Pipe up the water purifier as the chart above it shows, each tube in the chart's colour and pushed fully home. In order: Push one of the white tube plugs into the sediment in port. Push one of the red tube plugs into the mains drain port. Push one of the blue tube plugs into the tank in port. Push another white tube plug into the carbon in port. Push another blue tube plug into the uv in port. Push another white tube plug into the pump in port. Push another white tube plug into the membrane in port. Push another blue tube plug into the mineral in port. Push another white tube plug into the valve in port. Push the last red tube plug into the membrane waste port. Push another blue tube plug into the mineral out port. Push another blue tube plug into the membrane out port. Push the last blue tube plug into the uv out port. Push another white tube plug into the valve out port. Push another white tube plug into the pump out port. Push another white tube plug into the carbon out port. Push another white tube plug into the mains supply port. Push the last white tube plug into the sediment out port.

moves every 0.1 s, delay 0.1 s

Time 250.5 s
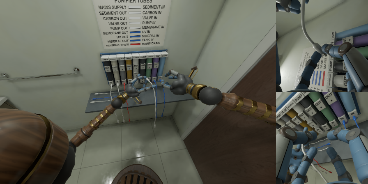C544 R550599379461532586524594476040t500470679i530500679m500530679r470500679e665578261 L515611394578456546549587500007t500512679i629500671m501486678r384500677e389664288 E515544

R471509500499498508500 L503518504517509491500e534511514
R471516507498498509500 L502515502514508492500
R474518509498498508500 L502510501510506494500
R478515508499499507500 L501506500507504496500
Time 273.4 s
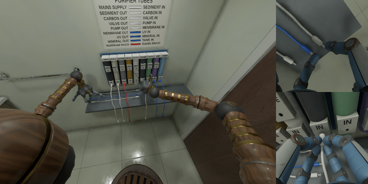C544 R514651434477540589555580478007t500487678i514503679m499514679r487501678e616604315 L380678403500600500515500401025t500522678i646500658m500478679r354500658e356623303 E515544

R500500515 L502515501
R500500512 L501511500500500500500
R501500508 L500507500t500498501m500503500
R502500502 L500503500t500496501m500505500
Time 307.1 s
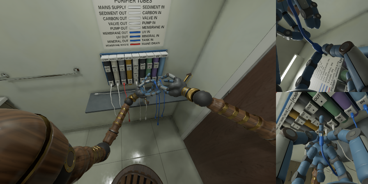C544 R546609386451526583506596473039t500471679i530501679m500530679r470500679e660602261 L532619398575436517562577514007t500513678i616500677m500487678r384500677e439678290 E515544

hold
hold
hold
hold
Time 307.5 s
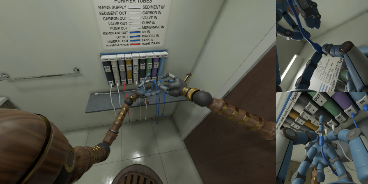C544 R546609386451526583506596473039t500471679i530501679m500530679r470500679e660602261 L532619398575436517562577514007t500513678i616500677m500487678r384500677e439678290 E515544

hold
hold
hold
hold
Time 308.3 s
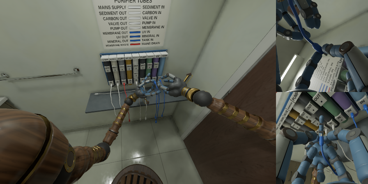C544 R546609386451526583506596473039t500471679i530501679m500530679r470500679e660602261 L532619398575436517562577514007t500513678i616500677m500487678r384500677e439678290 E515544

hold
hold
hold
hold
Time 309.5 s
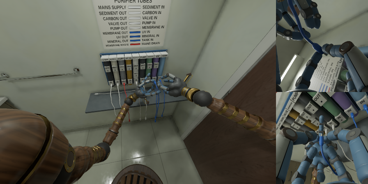C544 R546609386451526583506596473039t500471679i530501679m500530679r470500679e660602261 L532619398575436517562577514007t500513678i616500677m500487678r384500677e439678290 E515544

hold
hold
hold
hold
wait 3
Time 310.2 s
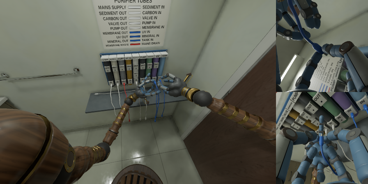C544 R546609386451526583506596473039t500471679i530501679m500530679r470500679e660602261 L532619398575436517562577514007t500513678i616500677m500487678r384500677e439678290 E515544

hold
R494503501501501500500
R488507503501502501500t500503500i498499500m500497500r503500500
R483510504501502501500t500502499i498499499m500497499r503500499e483532511
R481512506502502500500t500505498i492500497m500492497r508500497e481534512
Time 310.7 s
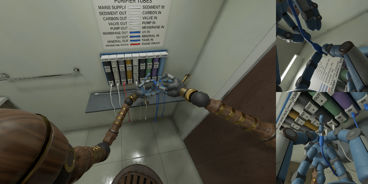C544 R544611387452525584505596474038t500471679i530500679m500529679r471500679e658607262 L532619398575436517562577514007t500513678i616500677m500487678r384500677e438678290 E515544

R482511506t500499500i499500500m501500500r500501500e483525512
R485509506t500503499i497500499m500496499r504500499e487516511
R489507504500501500500t500506498i493500497m500492497r508500497e491510509
R493505502t500500501i501500501m500500501r500500501
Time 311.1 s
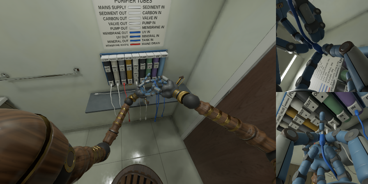C544 R537616390453524585504597476032t500474678i526500678m500525678r475500678e651618267 L532619397575436517562577514007t500513678i616500677m500487678r384500677e439678290 E515544

R495502501t500501502i500500502m500500502r500500502 L499499499
Rt500501502i501500503m500500503r500500503
Rt500504500i497500501m500497501r503500501
Rt500505500i496500500m500495500r505500500
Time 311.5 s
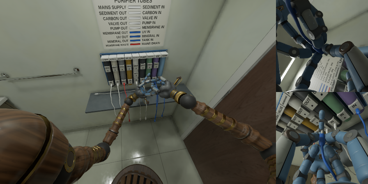C544 R535617391454524585504597475026t500477679i524500679m500522679r477500679e649620269 L532619398575436517562577514007t500513678i616500677m499487678r384500677e439678290 E515544

Rt500505500i495500500m500494500r506500500
Rt500505500i495500500m500494500r505500500
Rt500505500i495500500m500494500r506500500
Rt500499500i494500500m500494500r506500500
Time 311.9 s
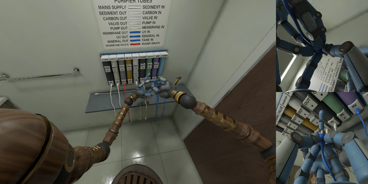C544 R535617391454524585504597475014t500483679i519500679m500517679r483500679e649620269 L531619398575436517562577514007t500513678i616500677m499487678r384500677e439678290 E515544

Rt500499499i499500499m500499499r506500499
Rt500506497i494500496m500492495r507500496
Rt500511495i488500493m500487492r512500492
Rt500510496
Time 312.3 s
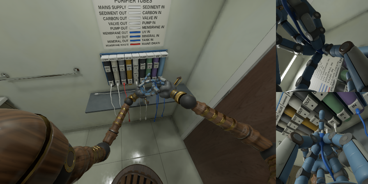C544 R535617391453524585504597475012t500483679i518500679m500514679r486500680e649620269 L532619398575436517562577514007t500513678i616500677m499487678r384500677e439678290 E515544

hold
hold
Rt500510495i487500493m500486493r512500493 Lt500485490m499523485
Rt500514492i481500489m500480488r519500488 Lt500493497m499510495
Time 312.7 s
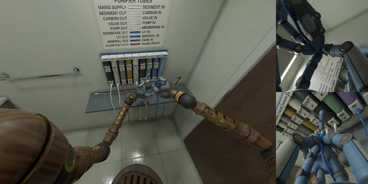C544 R535617391454523585504597475010t500485679i517500679m500514679r487500679e649620269 L532619398575436517562577514007t500514678i616500677m499487678r384500677e439678290 E515544

Rt500517490i477500486m500476485r523500485 Lt500501500m500499500
Ri477500486m500475484
Rt500517490i476500486r523500485 Lt500501499m500498499
Ri476500485r524500484 Lt500501499m500498499
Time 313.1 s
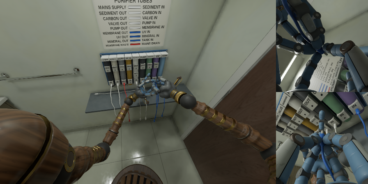C544 R535617391454523585504597475009t500486679i516500679m500514679r487500679e649620269 L531619398575436517562577514011t500516678i616500677m499485678r384500677e439678290 E515544

Rt500518490m500474483 Lt500504500i502500499m500495500r498500499
Rt500518489i475500484r525499483 Lt500506501i515500492m500494501r485500492
Rm500473482 Li517500491r480500489
Rt500518489i474499483m500472482r526499483 Li517500490r480500488
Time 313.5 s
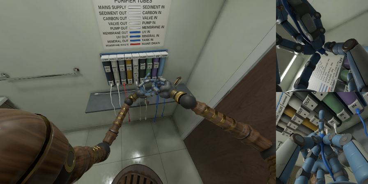C544 R535617391454524585504597475008t500486679i516501679m500514679r487501679e649620269 L532619398575436517562577514022t500521679i624500673m499480678r376500673e439678290 E515544

Rt500519489m500472481r526499482 Li515500489r485500489
Rt500519488i473499482m500471480r527499481 L498500499i512500490r490500492
L497501498i509500493
Rt500520488i472499482m500470480r528499481 L492503497r497500497
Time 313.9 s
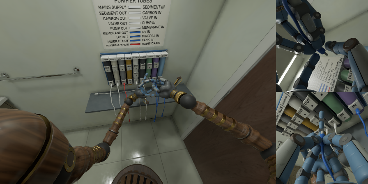C544 R535617391454524585504597475008t500486679i516501679m500514679r487501679e649620269 L531619397575436517562577514025t500522679i642500660m499478678r356500660e439678290 E515544

Rt500520487i472499481m500470479r528499480 L486506496r499500499
R499501500 L473509494501500501500
R499504503500500498500 L458510491501502504500r499500499
R497511510501500493500 L447507491502506511500
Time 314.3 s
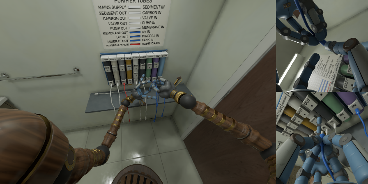C544 R535618391454524585504597475008t500486679i516501679m500514679r487501679e649620269 L522623396576437517561578514025t500522679i646500658m499478678r354500658e438679286 E515544

R496519518502501489500 L440503494503509519500e471494512
R494526524502501486500 L442500499503512525500e460487530
R495530527502501483500 L448499501504514529500e454479544
R495530528502502483500 L453498502504515530500e449471550
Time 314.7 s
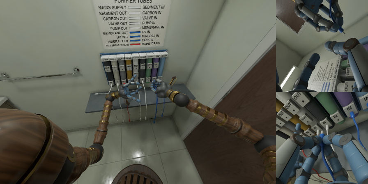C544 R534628401459530586522595478008t500486679i516501679m500514679r487501679e647617276 L499625394593462503537592510025t500522679i646500658m499478679r354500658e429677288 E515544

R495529527502502484500 L455497502504514530500e447464551
R496528526502501484500 L456496501504514530500e448459549
R496527528502501485500 L452497501503513531500e448453546
R495527532502502487500 L448499500502511534500e449449540
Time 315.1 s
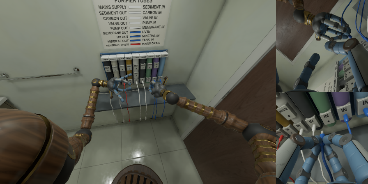C544 R533642413469536588544587480008t500486679i516501679m500514679r487501679e640613288 L479627394598506482496599512025t500522679i646500658m499478679r354500658e407664308 E515544

R495522532501501491500 L442503497499503534500e454458521
R495514528500501495500 L440508493496492533500e459472500
R497507520 L438512489494483531500e463485483
R499503511 L437516487493476529500e468494474
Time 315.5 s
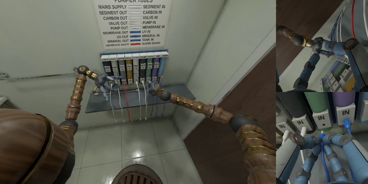C544 R530651427475538589554582480008t500486679i516501679m500514679r487501679e631612299 L453631392584552483448585506025t500522679i646500658m499478679r354500658e387647315 E515544

R501500504500500500500 L437518487493472528500e472497471
L438518487493472528500e475494474
L441519488493475527500e467483474
L445521488493479526500e454467472
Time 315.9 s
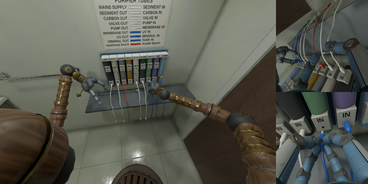C544 R531652430475538589555581480008t500486679i516501679m500514679r487501679e629612302 L423641389557582506423556470025t500522679i646500658m499478679r354500658e374646303 E515544

L452527484493489524500e449455473
L462533479493503521500e454450478
L473537476491514518500e465452489
R501499499 L484540473488522515500e473450503
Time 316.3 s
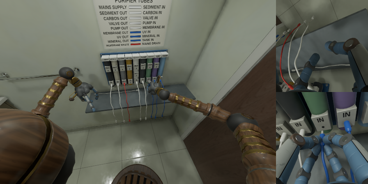C544 R531652430475538589555581480008t500486679i516501679m500514679r487501679e629612302 L402656381525597501412523459025t500522679i646500658m499478679r354500658e354629290 E515544

L492536479486522511500e482451518
L495526493486516509500e493457531
L495517510490509506500e502463539
L494510525495504503500e506468538
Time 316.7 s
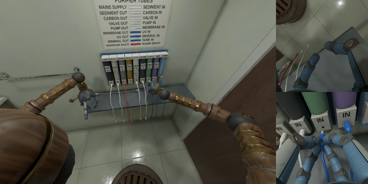C544 R531652430475539589555581480008t500486679i516501679m500514679r487501679e629612302 L397670375506597477401502484025t500522679i646500658m499478679r354500658e346608296 E515544

L492505534e510480534
L490504537e514491532
L490504537e517498531
L491504535501500501500e518499530
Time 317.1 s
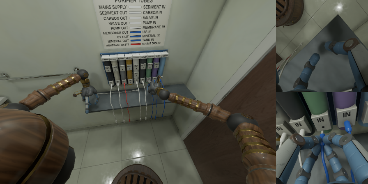C544 R531652430475539589555581480008t500486679i516501679m500514679r487501679e629612301 L393674390504596473401500486025t500522679i646500658m499478679r354500658e350598310 E515544

L493505528
L495507519
L497508511
L499508504
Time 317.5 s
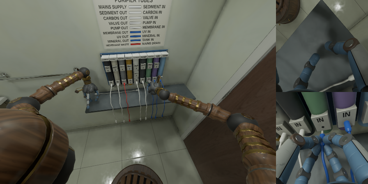C544 R531652430475539589555581480008t500486679i516501679m500514679r487501679e629612301 L390677402504596473401500486025t500522679i646500658m499478679r354500658e356598320 E515544

L501507499
L502505497
L503502493
L504499488
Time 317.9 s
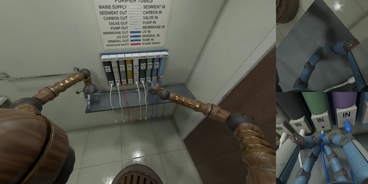C544 R531652430475539589555581480008t500486679i516501679m500514679r487501679e629612301 L390680401503597474401500486025t500522679i646500658m499478679r354500658e357600320 E515544

L506498483
L508498479
L509499476e492502486
L510499473
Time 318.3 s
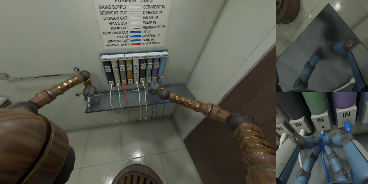C544 R531652430475539589555581480008t500486679i516501679m500514679r487501679e629612301 L392680394503597475401500486025t500522679i646500658m499478679r354500658e354601315 E515544

L510497474
L509495478
L506487484
L504477491499498500500
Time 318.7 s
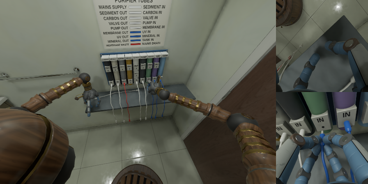C544 R531652430475539589555581480008t500486679i516501679m500514679r487501679e629612301 L396679384503597475401499486025t500522679i646500658m499478679r354500658e350602308 E515544

L502464496500492500500e494474503
L500452499501485502500e490457502
L498450499502477503500e492464500
L497459499502468504500e493481493
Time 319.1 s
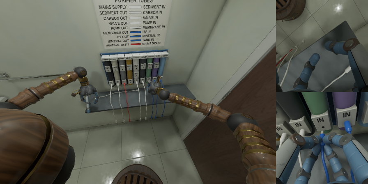C544 R531652430475539589555581480008t500486679i516501679m500514679r487501679e629612301 L396662383505597477405497469025t500522679i646500658m499478679r354500658e346591306 E515544

L495473499502463504500e494492490
L494487499503461505500e495499489
L494495499503460505500e495501488
L494498499503460505500e496503489
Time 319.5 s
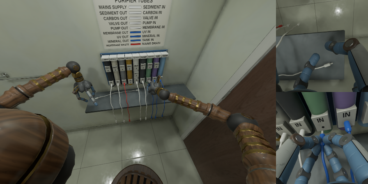C544 R531652430475539589555581480008t500486679i516501679m500514679r487501679e629612301 L394652384508599485438493422025t500522679i646500658m499478679r354500658e342586301 E515544

L493498499503461506500e496503489
L493499499503461506500e497501492
L494499500503461505500e498501494
L494500501503462505500e499502496
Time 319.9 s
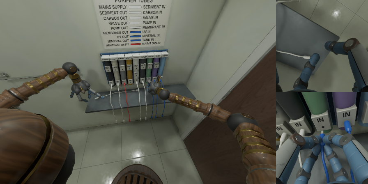C544 R531651430475539589555581480008t500486679i516501679m500514679r487501679e629612301 L391652384506600494495495400025t500522679i646500658m499478679r354500658e340586295 E515544

L494503507503467505500e502503504
L494509517502475504500e506506514
L494515528501484502500e510507523
L494520537501493501500e514509530
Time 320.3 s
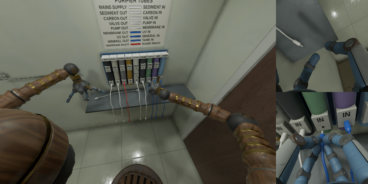C544 R531651430475539589555581480008t500486679i516501679m500514679r487501679e629612302 L388655391501600499540499408025t500522679i646500658m499478679r354500658e340588296 E515544

L494522540501498501500e517511533
L495522540
L495518534e518515527
L497514524
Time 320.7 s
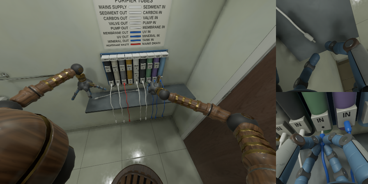C544 R531652430475539589555581480008t500486679i516501679m500514679r487501679e629612301 L385665408500600499544499410025t500522679i646500658m499478679r354500658e347592309 E515544

L498508514
hold
hold
L501498499
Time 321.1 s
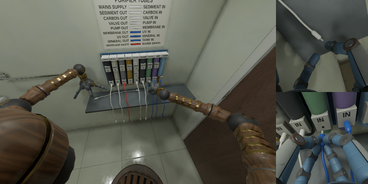C544 R531652430475539589555581480008t500486679i516501679m500514679r487501679e629612301 L384669414500600499544499410025t500522679i646500658m499478679r354500658e351595314 E515544

hold
hold
hold
R502499498 L502499499
hold
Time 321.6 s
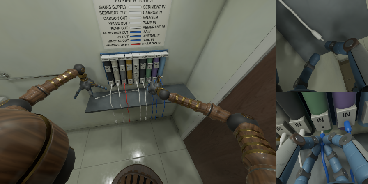C544 R531652430475539589555581480008t500486679i516501679m500514679r487501679e629612301 L384669414500600500544500410025t500522679i646500658m499478679r354500658e351595314 E515544

L502498498
R501499499
hold
L501499499
R501498500 L502503500
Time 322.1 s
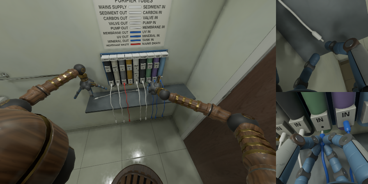C544 R531652430475539589555581480008t500486679i516501679m500514679r487501679e629612301 L385669414500600500544500410025t500522679i646500658m499478679r354500658e351595314 E515544

R500498502 L502509500500499500500
R500498505500501500500 L504516500
R499498507 L505522501501498500500
R499498507 L505523501e507511506
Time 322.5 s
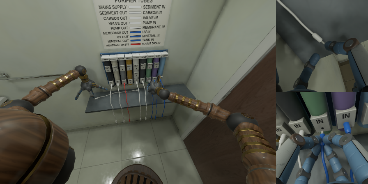C544 R531651431475539589554581480008t500486679i516501679m500514679r487501679e628611302 L385673414500600500545500410025t500522679i646500658m499478679r354500658e352598315 E515544

R500498506 L505521500500499500500
R501498505 L503516500
R501499503 L502513499
L501509499
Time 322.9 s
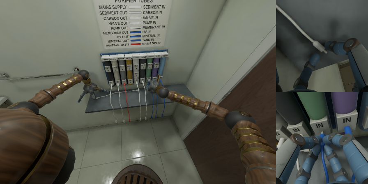C544 R531651434475539589554581480008t500486678i515501678m500514679r487501679e627610304 L387683415500600500546500411025t500522679i646500658m499478679r354500658e355602316 E515544

L500506499
hold
Lm501499501
hold
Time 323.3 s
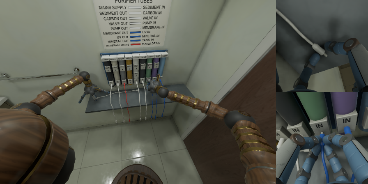C544 R530651435475539589554581480008t500486678i515501678m500514679r487501679e626610305 L387685416501600500546500411024t500522678i646500658m499479678r354500658e355604317 E515544

hold
R499499506 Lt500496501m501504501
R499499510 L500503499
R498499513 Lt500495500m500505500
R499498515 Lt500495500m500505500
